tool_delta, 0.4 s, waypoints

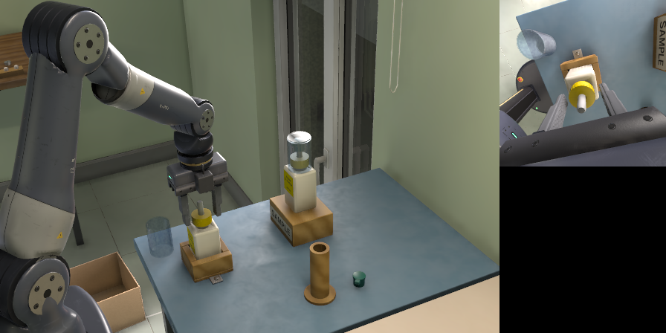R -142 768 1112, -1 100 0, 90 1 44, 56. Base. Camera 902, -3 51 86, 100 6 0

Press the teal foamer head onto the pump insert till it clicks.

R462505469500501485500 B500500500
